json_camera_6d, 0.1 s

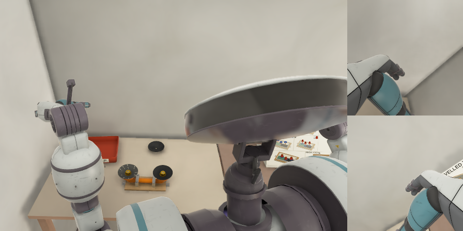R 389 -15 1036, -90 9 44, 36 -44 82, 119, tips 21 -14 152, 30 130 154, 6 130 155. L -385 -32 899, 6 -13 99, 100 -6 -7, 119, tips 21 14 152, 30 -130 154, 6 -130 154. Base. Camera 980, 4 -82 -57
{"right": {"position": [0.389, -0.015, 1.036], "rotation": [-0.269, -0.893, -0.361, 0.356, -0.441, 0.824], "gripper": 0.119, "thumb": [0.021, -0.014, 0.152], "index": [0.030, 0.130, 0.154], "middle": [0.006, 0.130, 0.155]}, "left": {"position": [-0.385, -0.032, 0.899], "rotation": [-0.069, -0.989, -0.130, 0.996, -0.061, -0.068], "gripper": 0.119, "thumb": [0.021, 0.014, 0.152], "index": [0.030, -0.130, 0.154], "middle": [0.006, -0.130, 0.154]}, "base": [0.000, 0.000, 0.000]}

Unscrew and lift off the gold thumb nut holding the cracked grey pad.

{"right": {"position": [0.386, -0.016, 1.036], "rotation": [-0.271, -0.892, -0.361, 0.357, -0.441, 0.823], "gripper": 0.119, "thumb": [0.021, -0.014, 0.152], "index": [0.030, 0.130, 0.154], "middle": [0.006, 0.130, 0.155]}, "left": {"position": [-0.388, -0.032, 0.900], "rotation": [-0.072, -0.989, -0.129, 0.995, -0.063, -0.071], "gripper": 0.119, "thumb": [0.021, 0.013, 0.152], "index": [0.030, -0.130, 0.154], "middle": [0.006, -0.130, 0.154]}, "base": [0.001, 0.001, 0.000]}
